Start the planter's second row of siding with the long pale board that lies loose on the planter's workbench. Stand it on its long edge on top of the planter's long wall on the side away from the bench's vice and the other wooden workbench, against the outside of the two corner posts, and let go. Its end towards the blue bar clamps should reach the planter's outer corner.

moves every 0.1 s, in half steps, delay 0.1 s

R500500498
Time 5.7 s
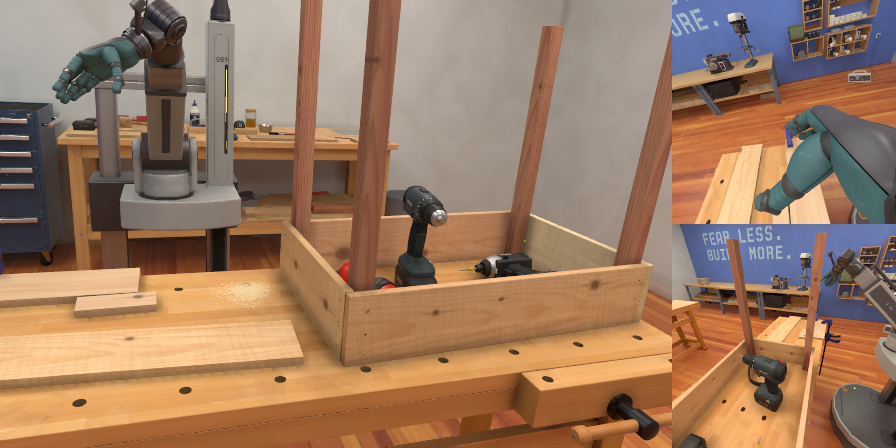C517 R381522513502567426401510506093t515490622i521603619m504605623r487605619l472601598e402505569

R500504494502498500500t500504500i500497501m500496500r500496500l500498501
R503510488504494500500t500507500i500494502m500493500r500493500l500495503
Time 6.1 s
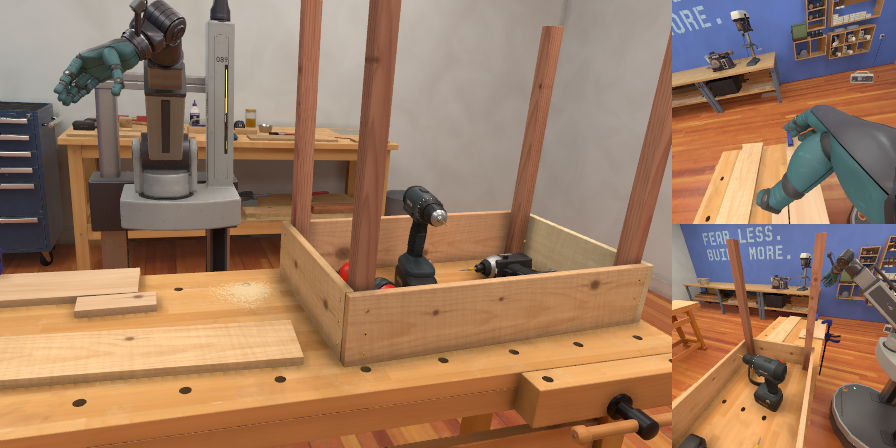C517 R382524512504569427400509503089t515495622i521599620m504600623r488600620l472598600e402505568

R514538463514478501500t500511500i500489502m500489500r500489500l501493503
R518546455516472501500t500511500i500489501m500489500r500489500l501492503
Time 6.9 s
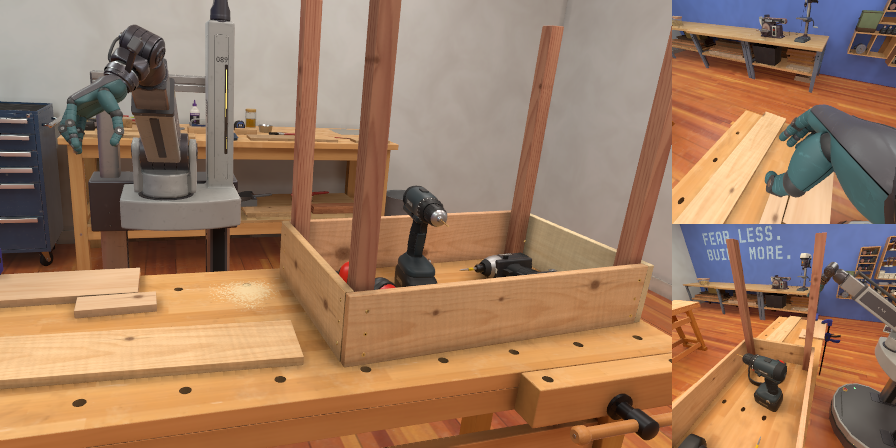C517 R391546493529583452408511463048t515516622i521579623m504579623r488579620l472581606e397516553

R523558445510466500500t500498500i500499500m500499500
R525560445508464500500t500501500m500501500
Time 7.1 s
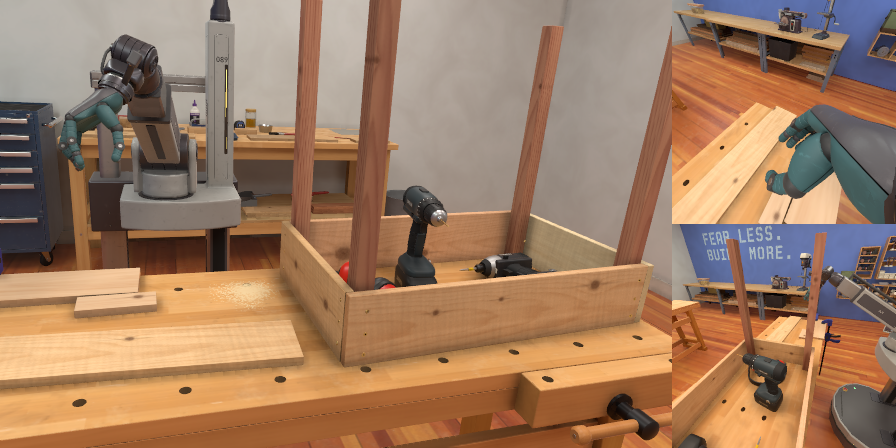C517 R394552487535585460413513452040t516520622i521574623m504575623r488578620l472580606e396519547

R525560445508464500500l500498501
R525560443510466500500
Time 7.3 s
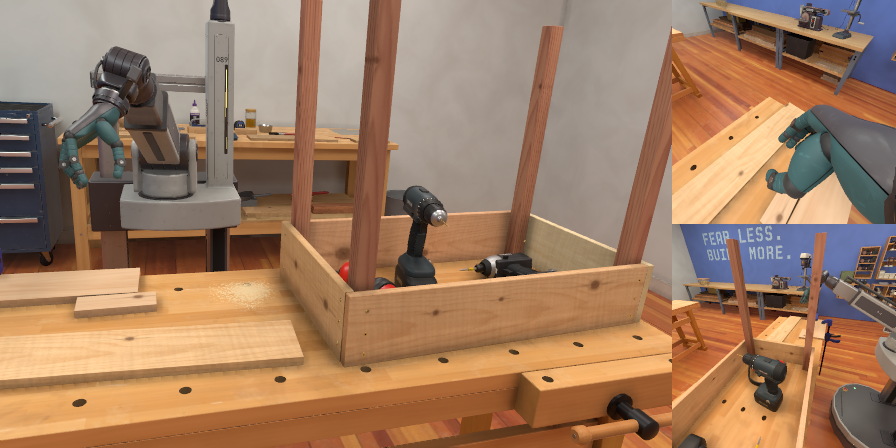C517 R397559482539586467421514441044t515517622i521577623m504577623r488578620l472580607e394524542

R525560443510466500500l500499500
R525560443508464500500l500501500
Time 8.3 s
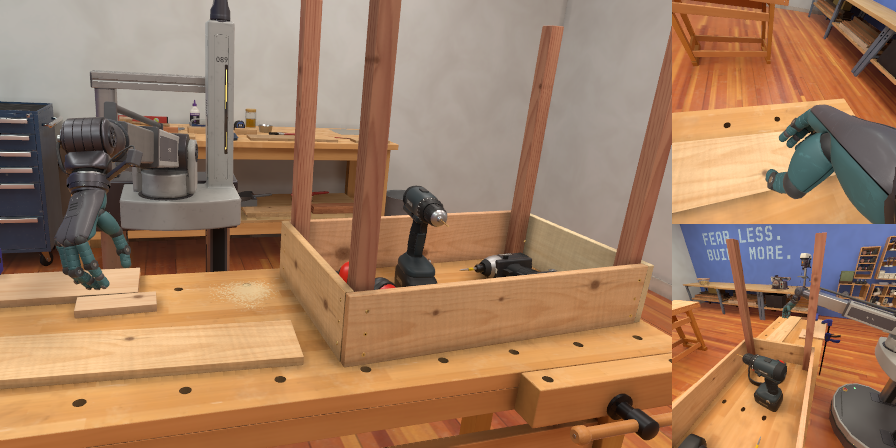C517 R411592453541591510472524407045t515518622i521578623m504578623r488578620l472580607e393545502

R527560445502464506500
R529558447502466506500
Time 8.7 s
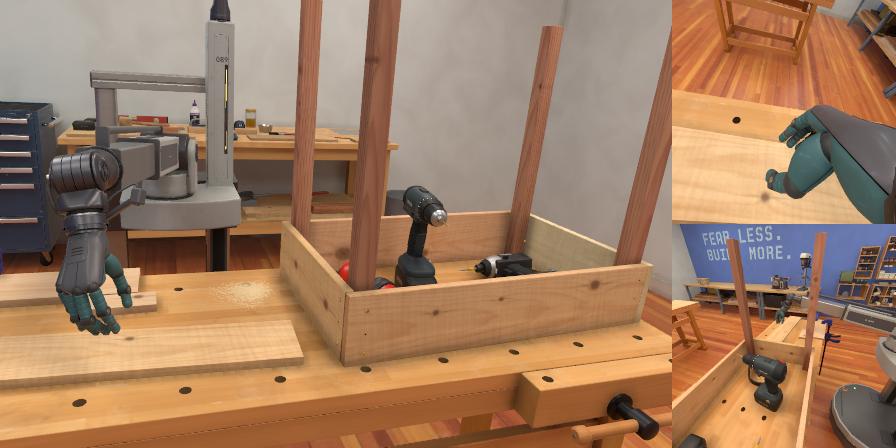C517 R417606442532592522496525403045t515518622i521578623m504578623r488578620l472580607e396555485

R515536469498480502500
R511526478498486502500
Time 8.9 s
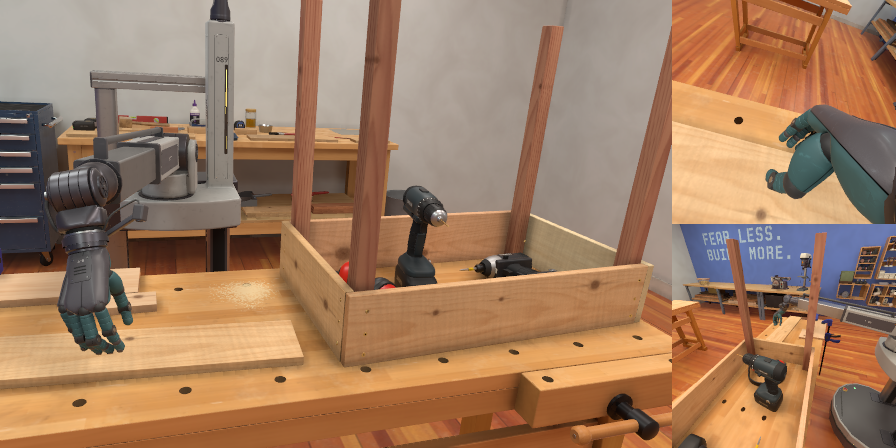C517 R419610438529593525505524403045t515518622i521578623m504578623r488578620l472580607e397560479

R507514488500492502500
hold
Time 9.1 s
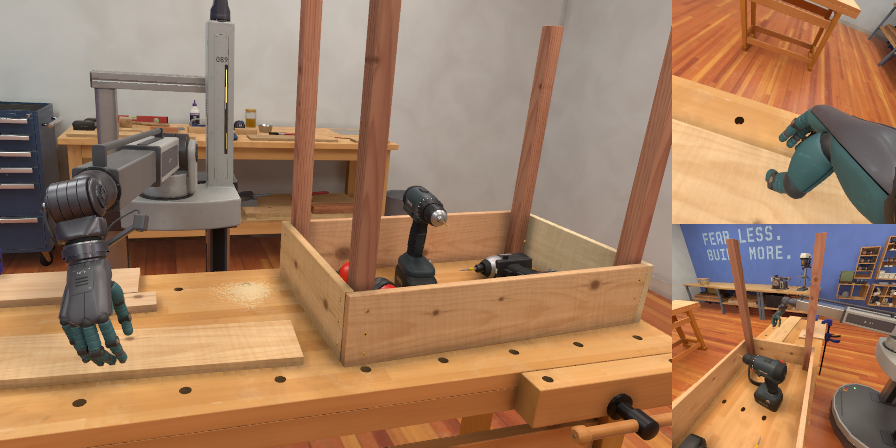C517 R420613436527593526509524403045t515518622i521578623m504578623r488578620l472580607e398562476

hold
hold
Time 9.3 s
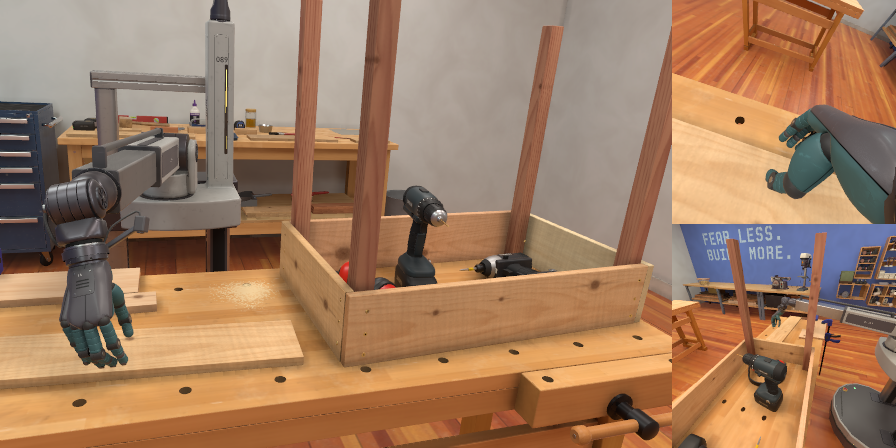C517 R420613436526593526509525404045t515518622i521578623m504578623r488578620l472580607e399563475

hold
R500510498498498502500
R500524498
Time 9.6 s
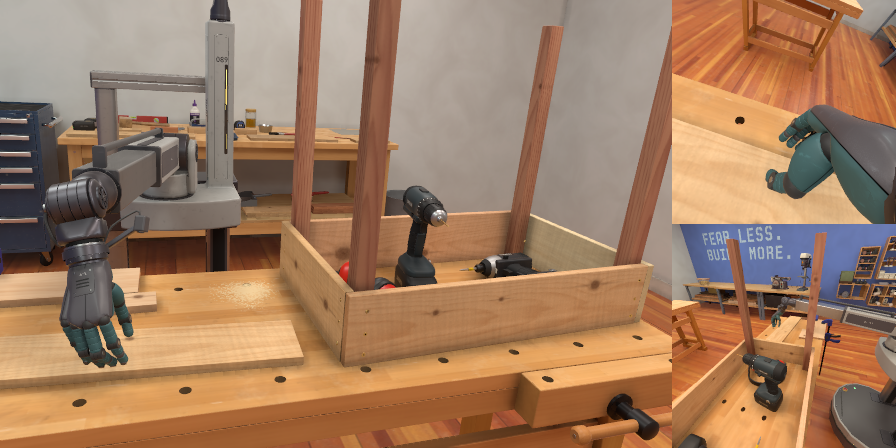C517 R420613436526593526509524403045t515518622i521578623m504578623r488578620l472580607e399563475

R502536500500496506500
R502542502500492510500
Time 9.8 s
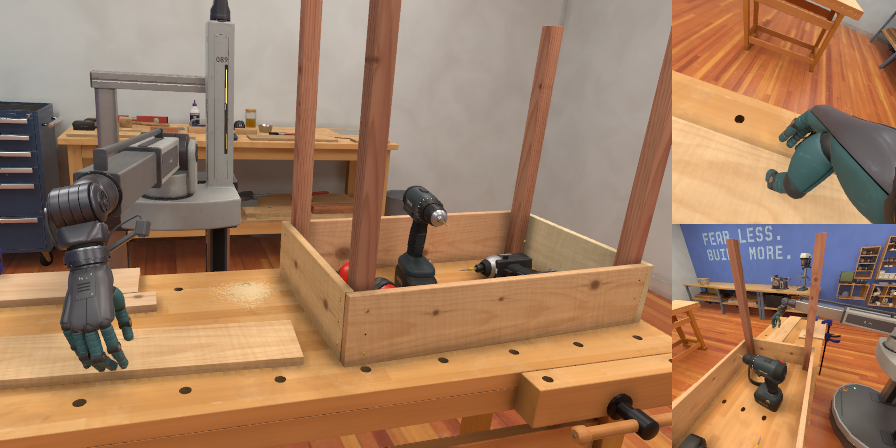C517 R420616436525593525510524403045t515518622i521578623m504578623r488578620l472580607e399565475

R500530506499486514500
R497514512499480518500
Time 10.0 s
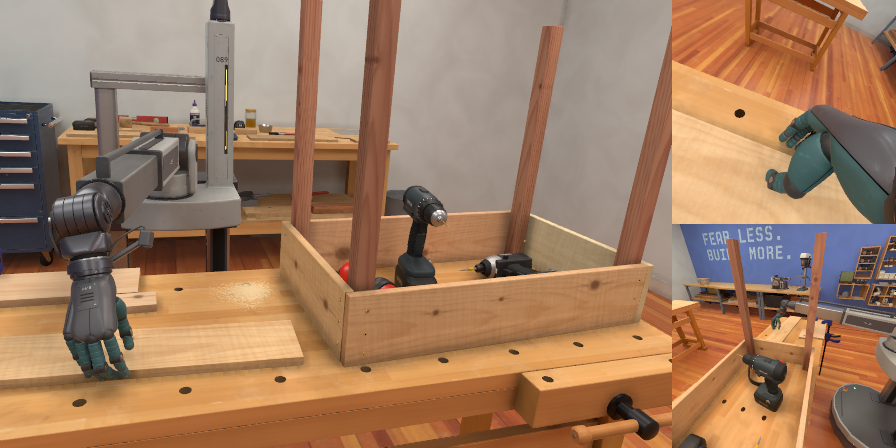C517 R421620436521594526512524404045t515518622i521578623m504578623r488578620l472580607e400568475

R493504518503480518500
R487498525509484514500
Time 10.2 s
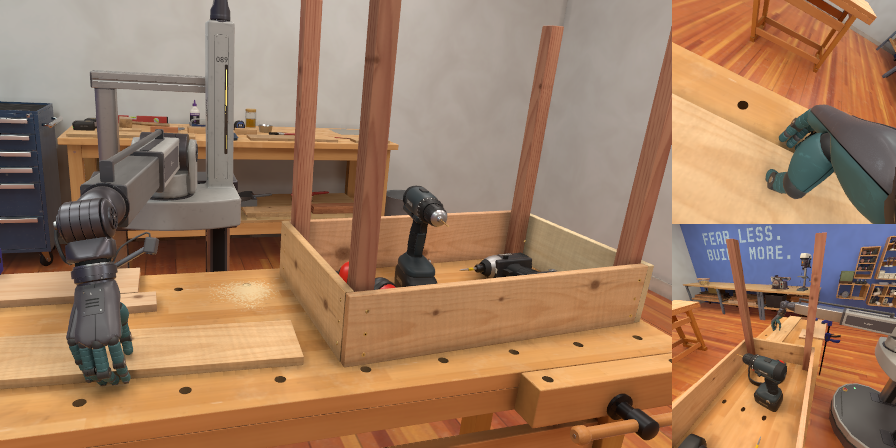C517 R420622437513595527517525405045t515518622i521578623m504578623r488578620l472580607e402569475

R480496535518488509500
R472496545524492507500
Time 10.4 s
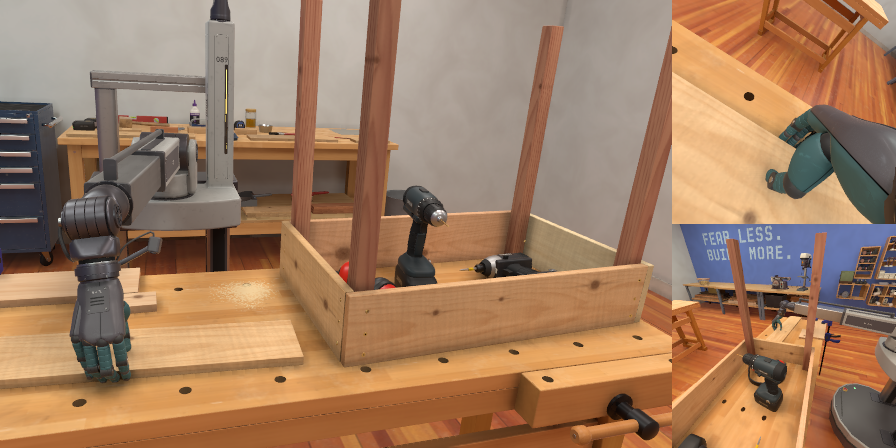C517 R419622440505595530522528407046t515518622i521579623m504579623r488579620l472580607e403568475

R470496549524494505500m500498500
R470498547522496505500i500498500m500497500r500498499
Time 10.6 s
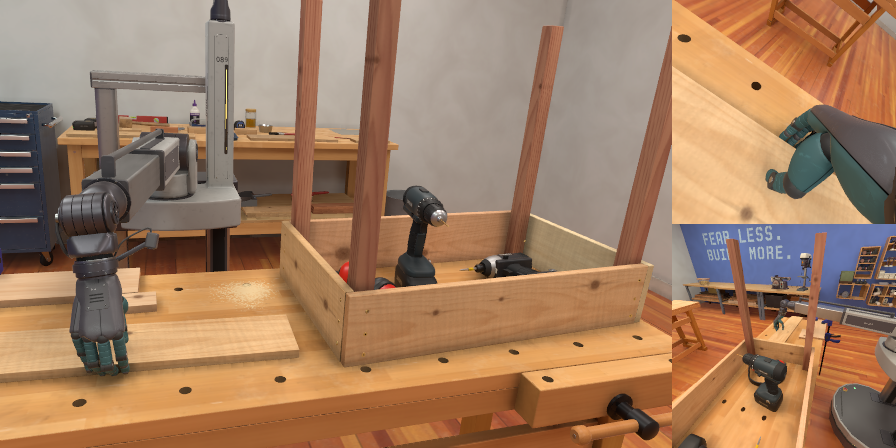C517 R416621445502592538524537410047t515518622i521579623m504580623r488579620l472580607e402567475

R474498535518498505500i500497500
R479500519512498505500m499496500
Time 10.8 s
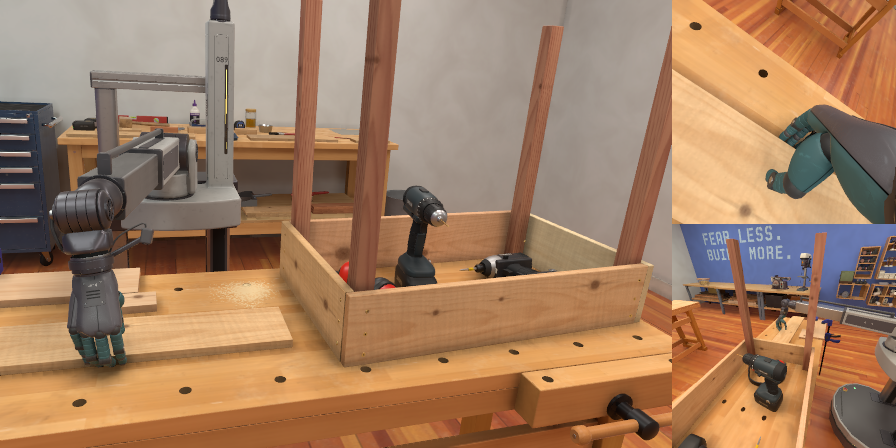C517 R413621450500589545525544414047t515518622i521579623m504579623r488579620l472580607e400566476

R482504501
R480508491500500502500i499498500
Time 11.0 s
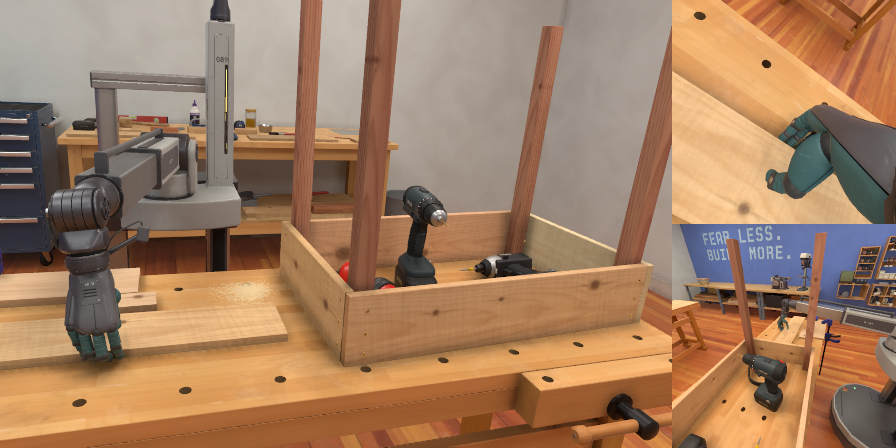C517 R411621453498587549525548416046t515517622i521578623m504579623r488578619l472580607e399566476

R481508487i499500500
R482508489498500502500i500501500r500501500
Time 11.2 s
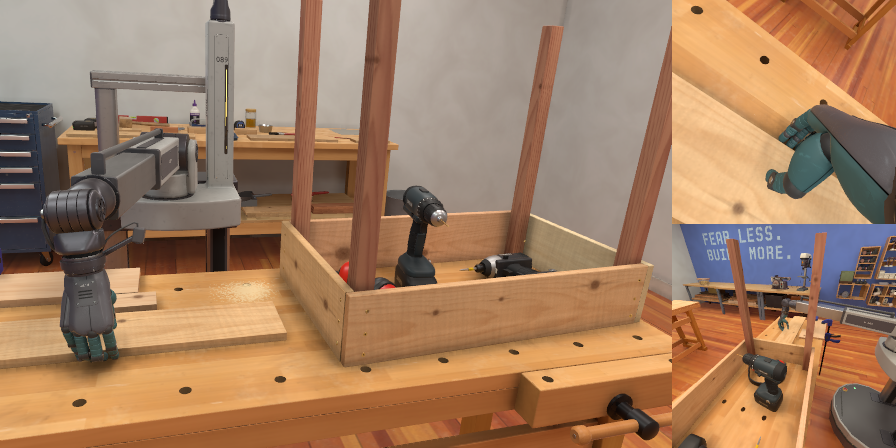C517 R409621452497587549525548416043t515517622i521576623m504575623r488577619l472580607e397566475

R488506491m500502500r500501501
Ri500503500m500504500r500502501
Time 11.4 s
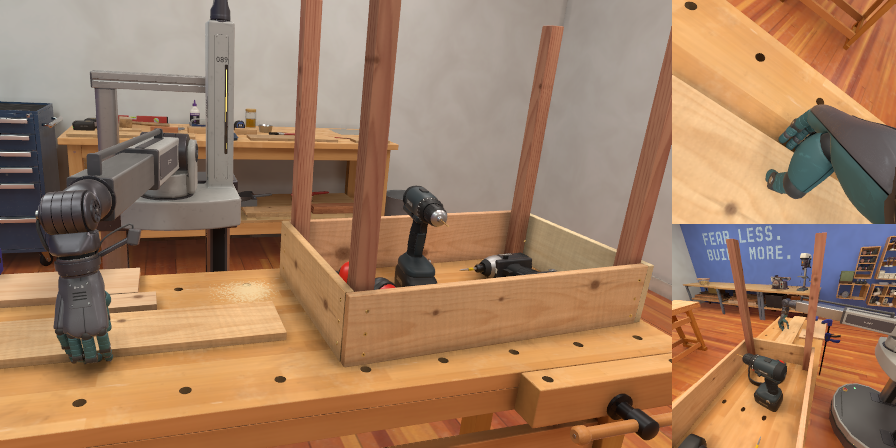C517 R407622451497587548525548416042t515517622i521575623m504573622r488577619l472580607e396566475

Rm500505500
Ri500504500m500505501r499503501
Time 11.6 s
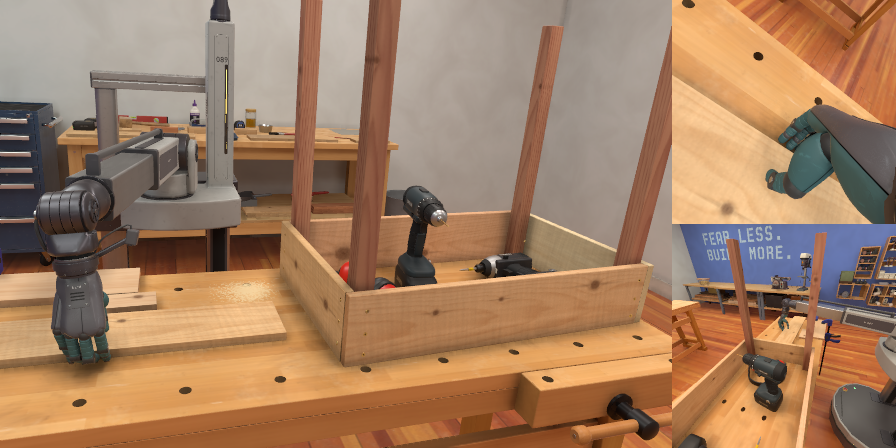C517 R406622451496588548525547416042t515518622i521575623m504574622r488576619l472580607e396566474

Ri500504500m500505501
Ri500504500m500506501r499504500
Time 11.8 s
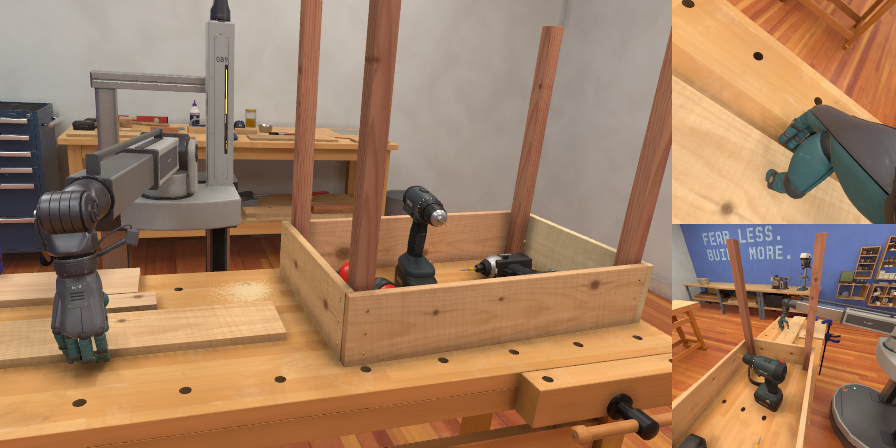C517 R406622451496588548525547415042t515518622i521575623m504575622r488576619l472580607e396566474

Ri500504500r499504500
Ri500504500m500506501
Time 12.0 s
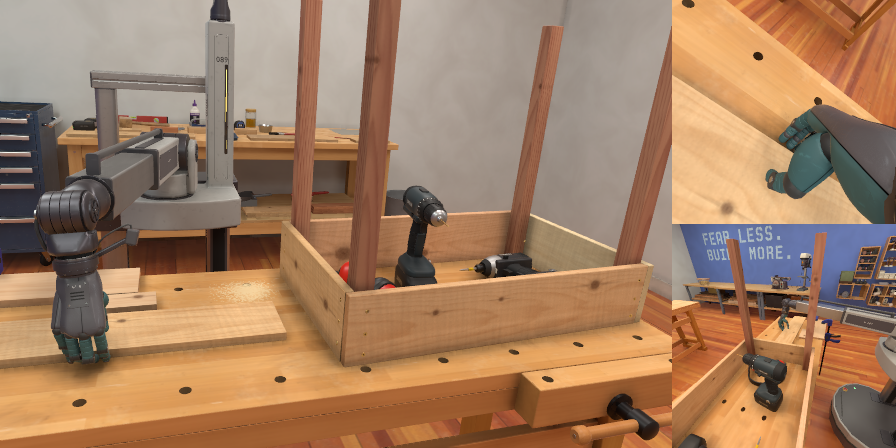C517 R406622451496588548525547415043t515518622i521576623m504575622r488576620l472580607e396566474

Rm500507502r499504500
R498506498i500505500
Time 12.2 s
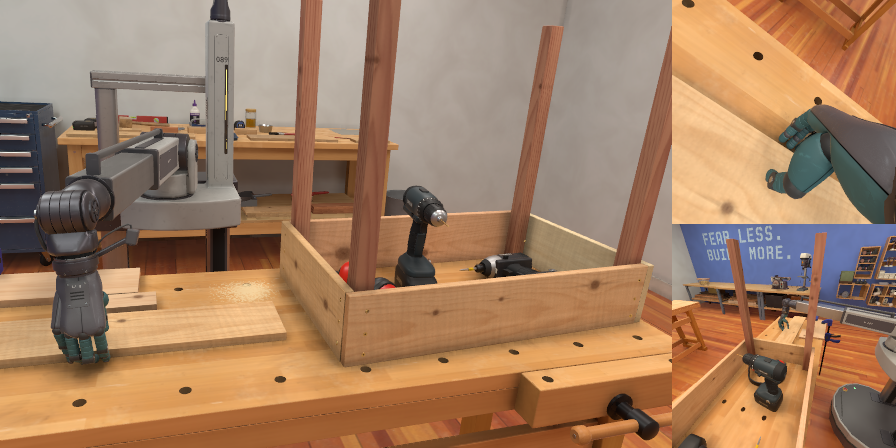C517 R406622451496588548525547415043t515518622i521576623m504575622r487577619l472580607e396566474

R490502500504500498500m500507502
R482500503508500498500m500508502r500503501
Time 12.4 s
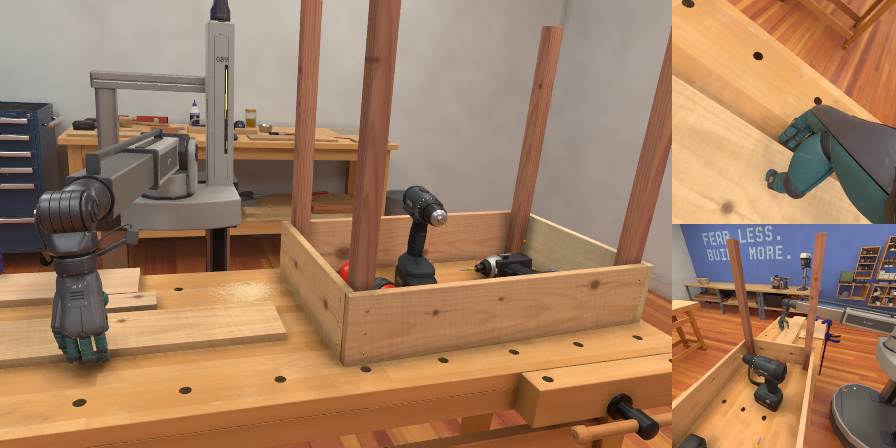C517 R406622451496588548524547415044t515518622i521577623m504576622r487578619l472580607e396566475

R476498507510502500500
R477498511510502500500i500499500
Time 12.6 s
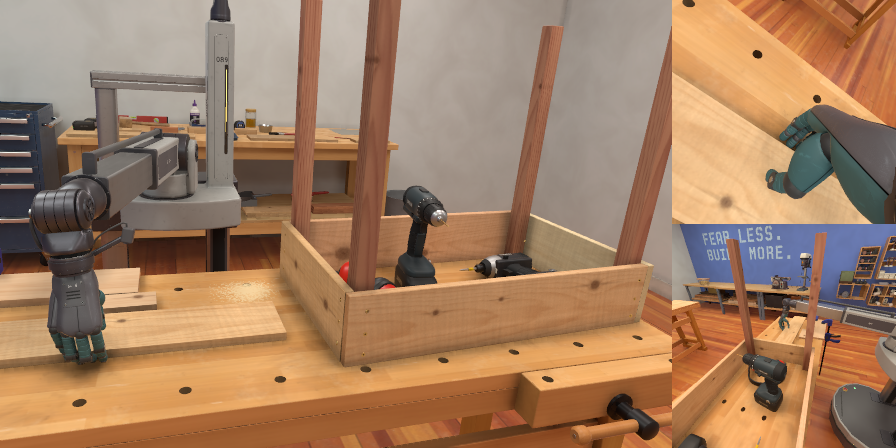C517 R404621451497586550525549417046t515518622i521581623m505578623r487580619l472580607e394566474

R481502515i500497500r501498500
R487504519m498501500
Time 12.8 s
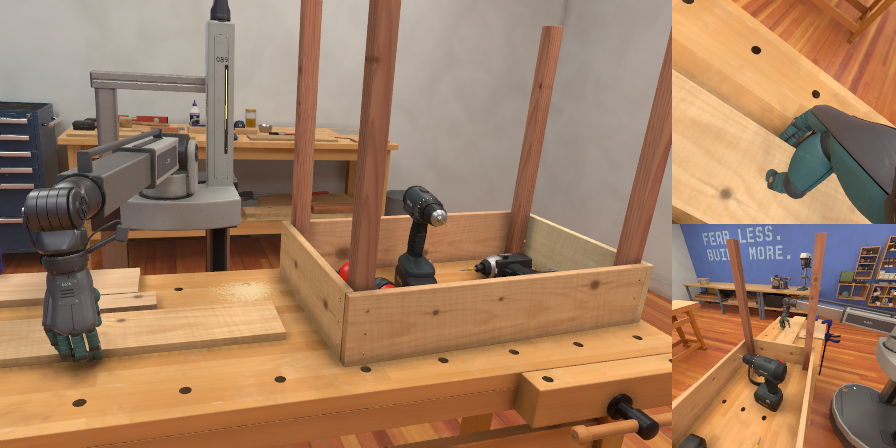C517 R402620452497585553525552418049t515518622i521581623m505582624r487582620l472580607e392565473

R491506522i500496500m498500500r500496499
R493504522i500496500m499499500r500496499
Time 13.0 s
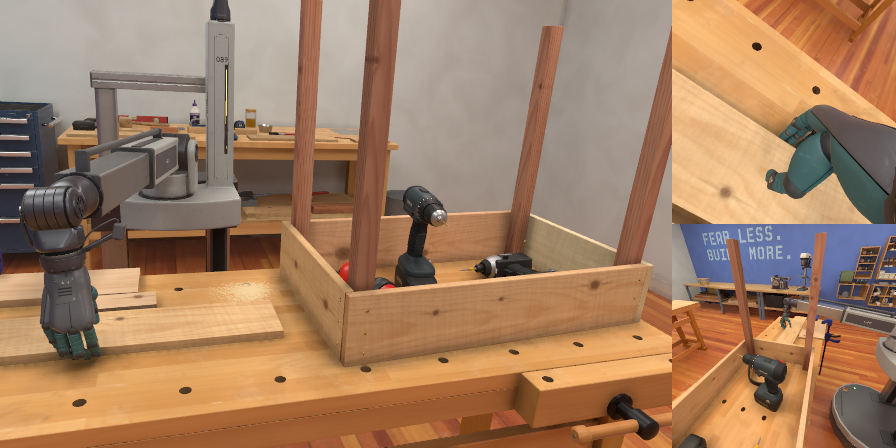C517 R401620454497585553525552418049t515517622i521580623m505582624r488581620l472580607e391565475

R493504522i500496500m499498500r500496499
R493504520i500496500r500496499
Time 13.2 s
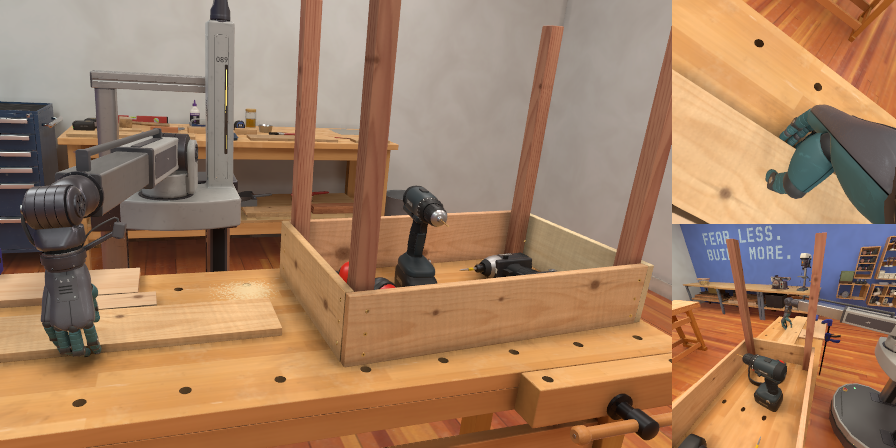C517 R400620456497585553524552418048t515517622i521579623m504581623r487580620l472580607e390565477

R495502514i500496500m500498500
Rm500497500
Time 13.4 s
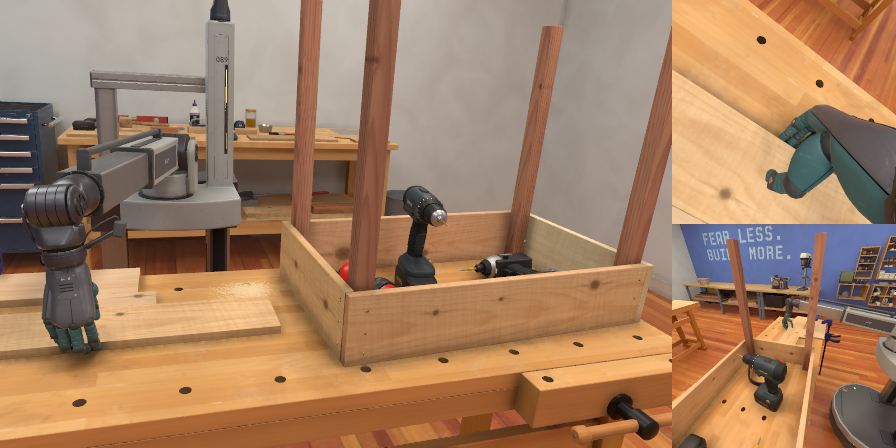C517 R400620458497585553524552418048t515517622i521579623m503581623r487580619l472580607e390565479

R498504506i500494500m500496500r501495500
Rm500495500
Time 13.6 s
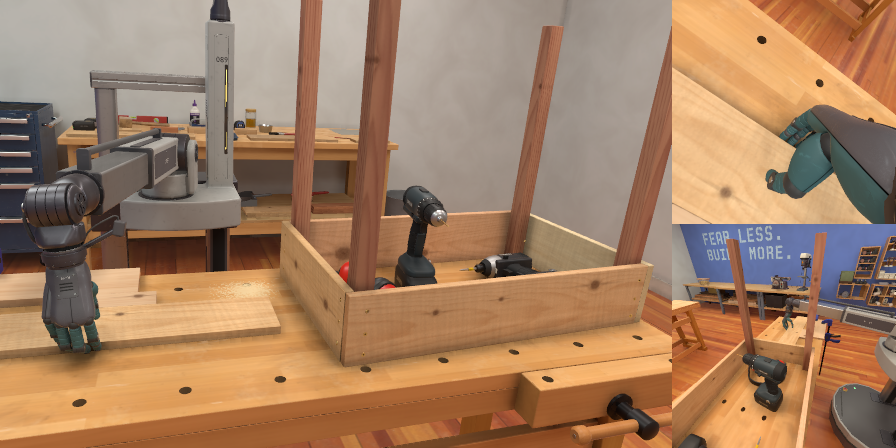C517 R400620458497585553524552418048t515518622i521580623m504581623r487580619l472580607e389565479

Ri500493500m500495500r501494500
R498500510502500500500m500494500
R495496514500500500500
R495486516496500498500i500492500m500493499r500494500
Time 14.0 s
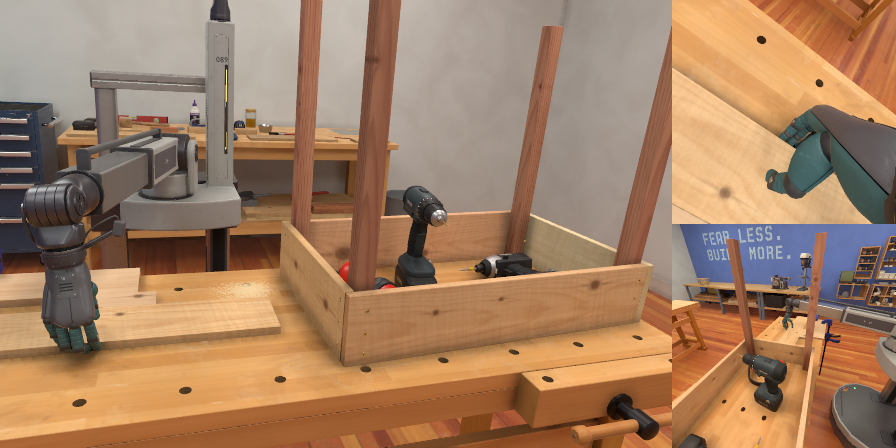C517 R399620458497585553525552418048t515518622i521580623m504581623r488580619l472580607e389565479

R495476516494500498500m500491499
R495468516490502498500i499489500m500489498r500491499
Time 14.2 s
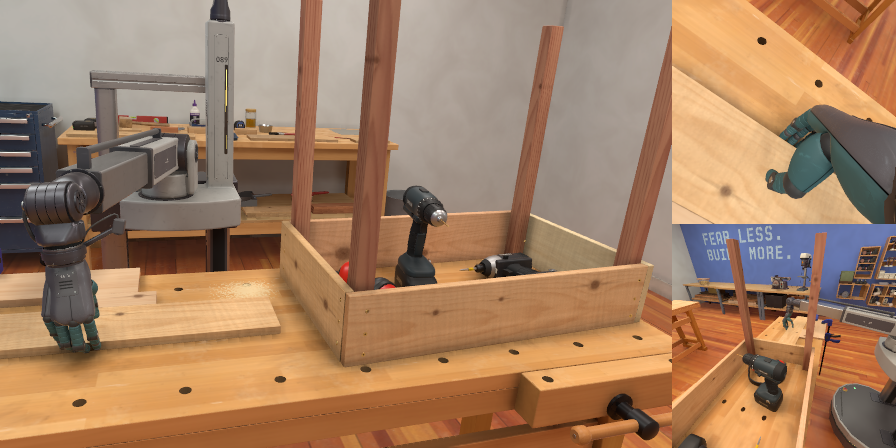C517 R399619459497586551525550417050t515518622i521581623m504583624r488581620l472580607e389564481

R495462520488502497500m500487498r500490499
R495456524486500495500i499488499r500490499
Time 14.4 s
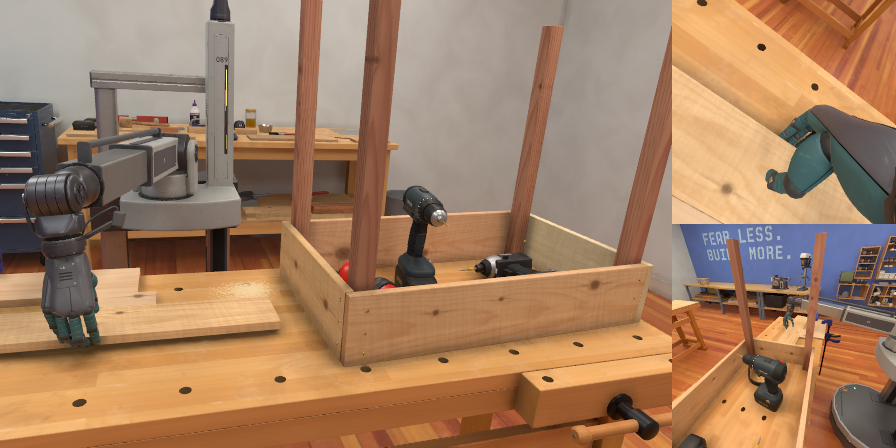C517 R399616459498588547526546415050t515518622i521581623m504583624r488581620l472580607e388561484

R493454526484500495500i500488499m501487498r500490499
R490454536484502495500m501485497
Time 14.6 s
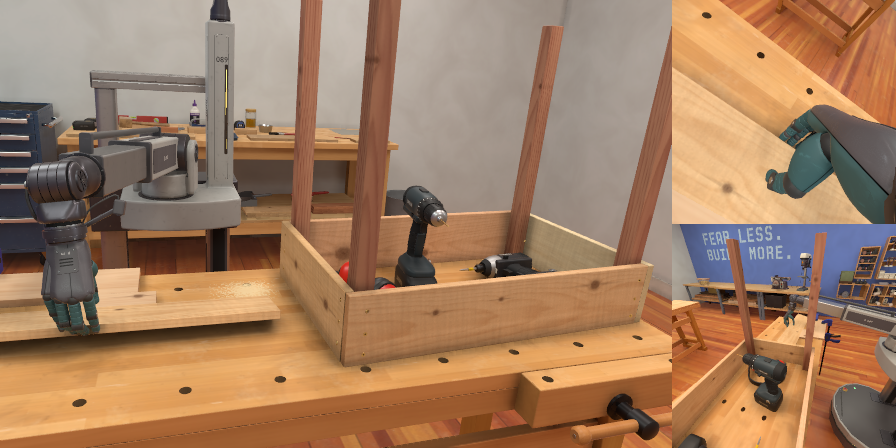C517 R399612460500591541527540412050t515517622i521581623m503583624r487581620l472580607e387558488

R488454539482502493500i500489499m501487497
R486452547480500493500m500488497
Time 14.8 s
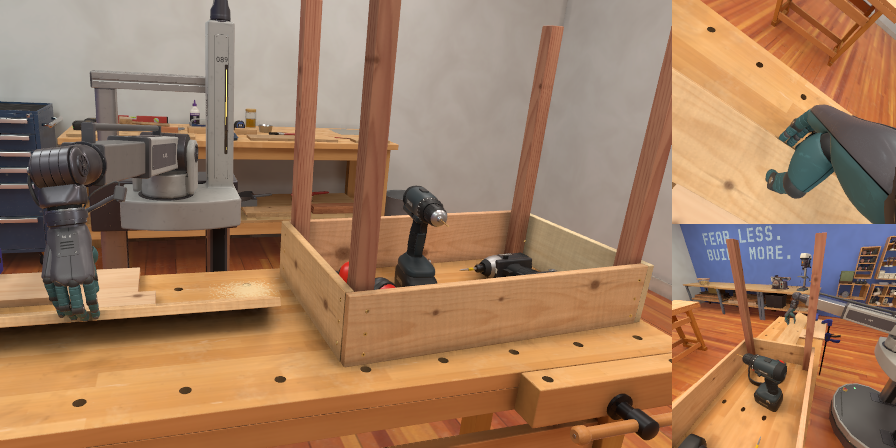C517 R398606462502594535527533410045t515518622i521577623m504579623r487577619l472580607e385554494

R481458555480500493500
R481464561480502493500i500492499
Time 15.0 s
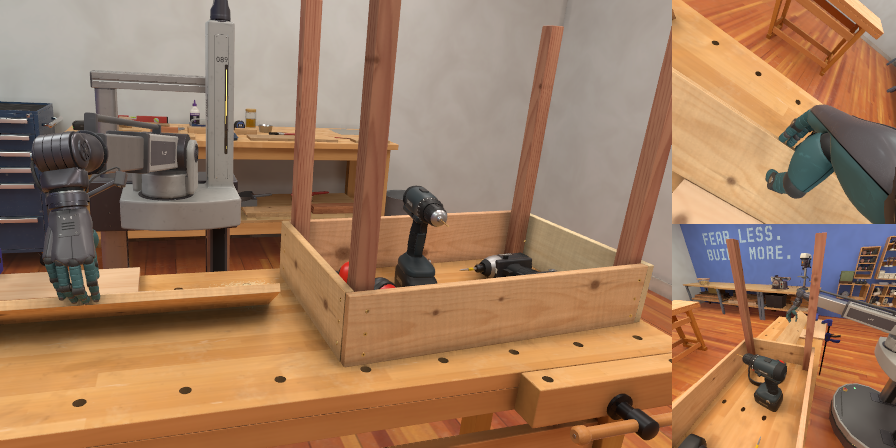C517 R397601466504596527528524407044t515518622i521576623m504579623r487576619l472580607e383550503

R481474561482502493500i500495499r501496499
R483484555486502495500i500497499r501498499
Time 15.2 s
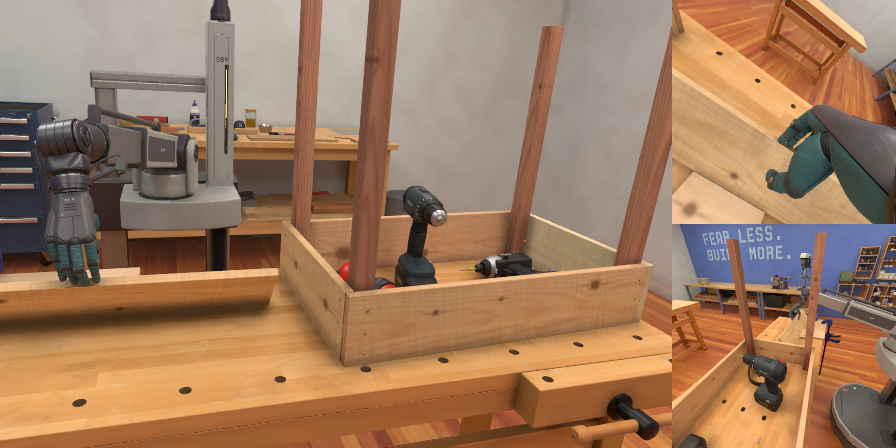C517 R396596471507598518529515405042t515518622i521572623m504577622r487574619l472580607e380548513

R486494549490502496500i500501500m500491499r501500500
R486500543492500496500i500506501r500504501
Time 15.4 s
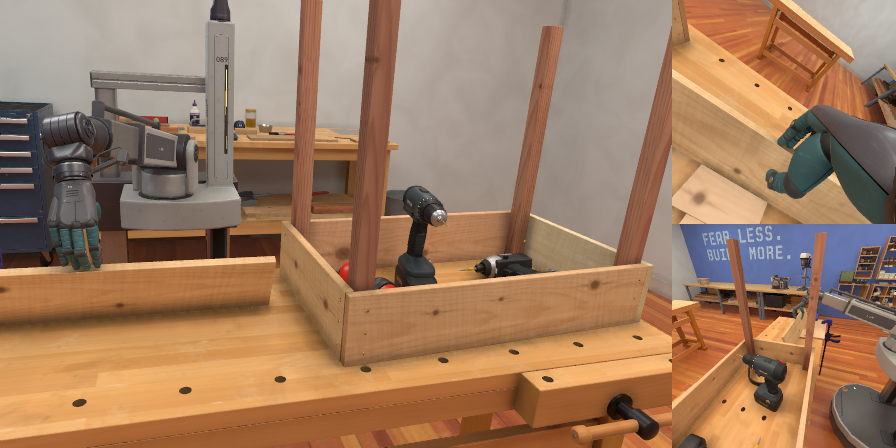C517 R394593477509599510529507405039t515518622i521569622m504575621r488572618l472580607e378547522

R488502537492500496500i500507501m500495501r499506501
R491506530494500498500i500506501m500500502
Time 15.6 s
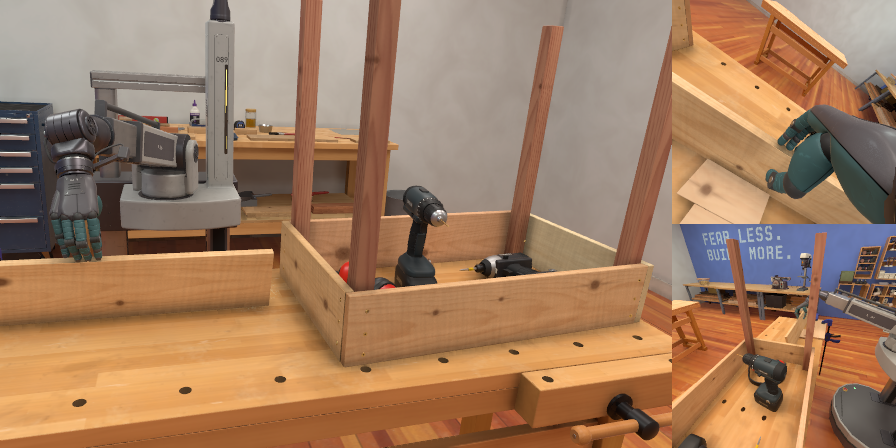C517 R392591482510599506529502404038t515518622i521571622m504569620r488573619l472580607e376547529

R493506524496500498500m500505503
R493506520496500498500i500502500m500509504
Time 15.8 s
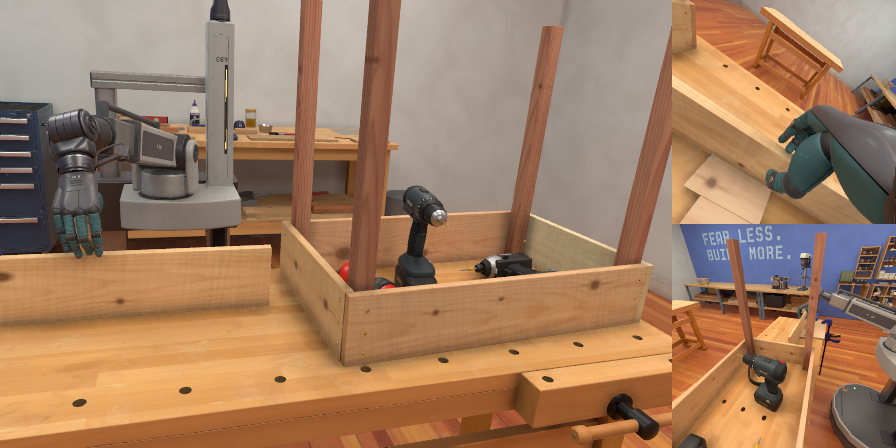C517 R391591485511599502529499404037t515518622i521576623m504564620r487577619l472580607e375548534

R493508520496500498500m500512504
R495508518496500498500m500512503
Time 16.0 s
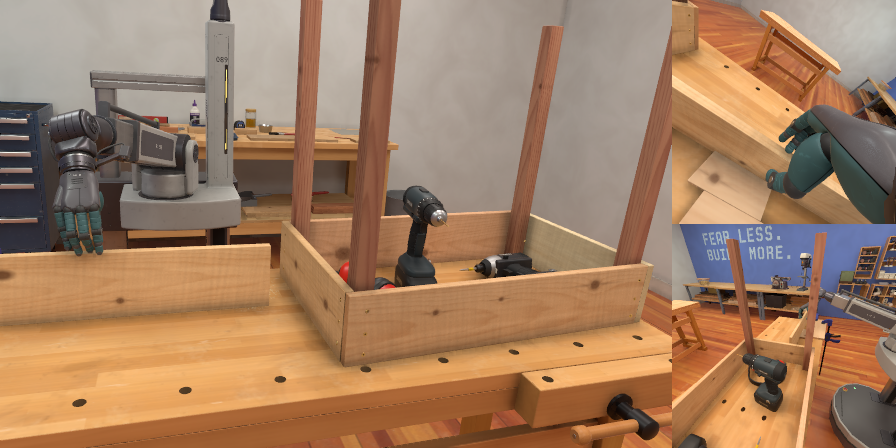C517 R391591488512599500529497404039t515518622i521577623m504567621r487578619l472580607e374549538

R495510516496500498500m499509502
R498508510m499507502
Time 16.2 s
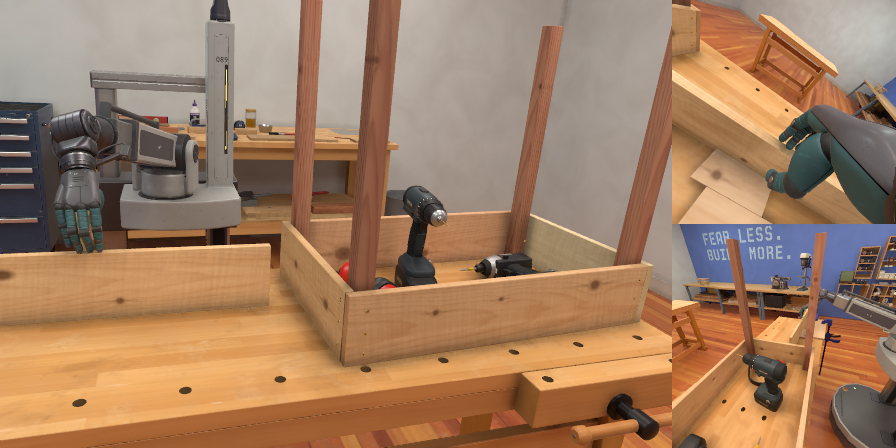C517 R390591489512599498529495404043t515518622i521577623m504573622r487578619l472580607e373549541

R500506502
R500502498m500501501
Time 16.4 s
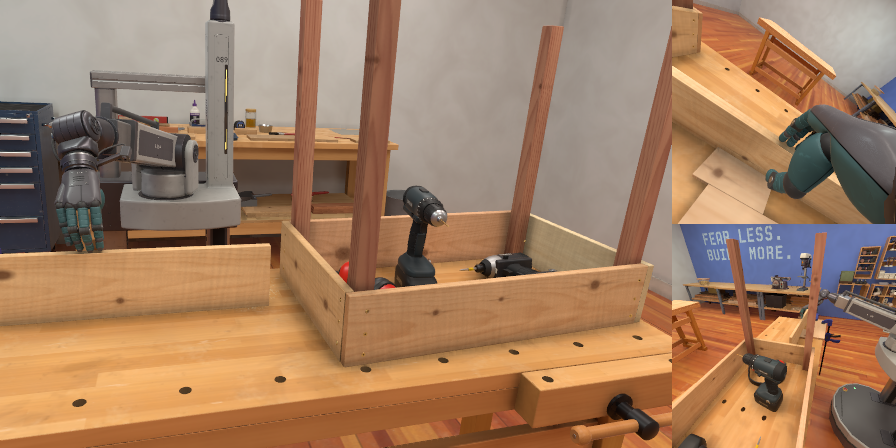C517 R390591491513599496529492405046t515518622i521578623m504580623r487578619l472580607e373550543

R500498496
R503492488m500499500
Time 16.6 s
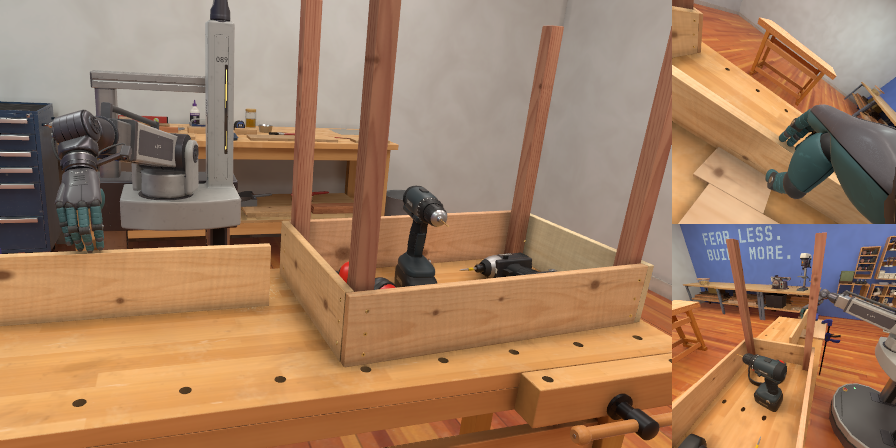C517 R390591491513599496529492405047t515518622i521578623m504581624r487578619l472580607e373550543

R505488478502500498500m500498500
R506490466504500492500m500497499
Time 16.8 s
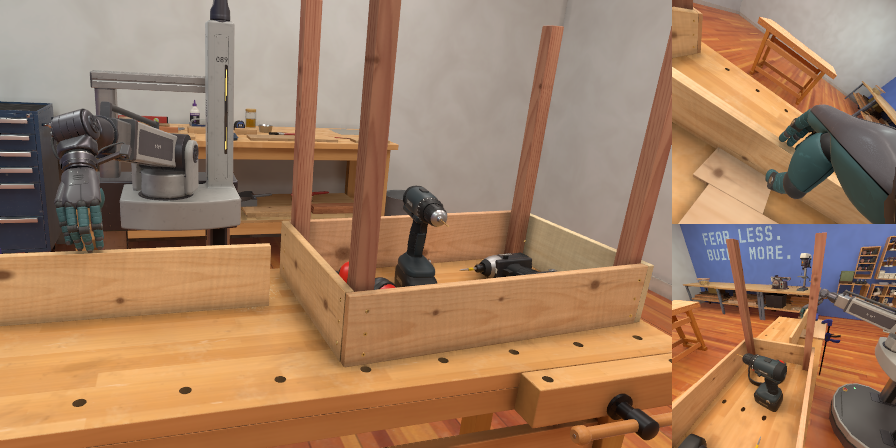C517 R390590491513599497529493405047t515517622i521578623m504581624r487578619l472580607e373549542

R502496462509500484500
R495502470511500478500
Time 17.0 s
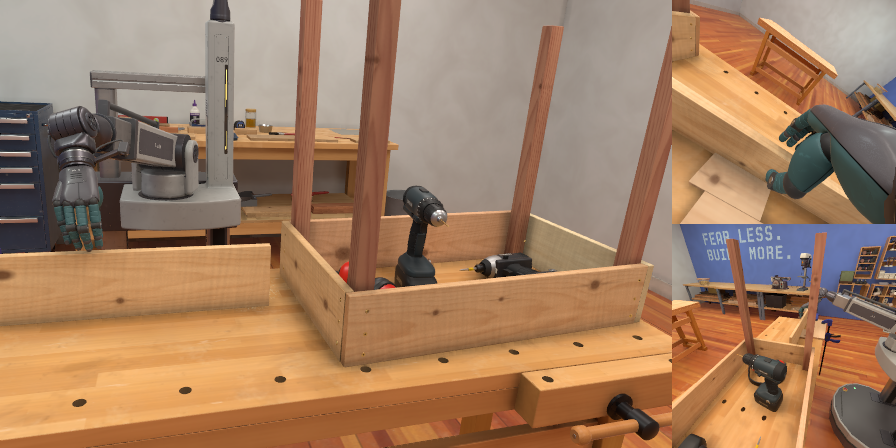C517 R390589487515599498529494404046t515517622i521578623m504579624r487578619l472580607e373548538

R491506484513500475500
R490506492513500477500
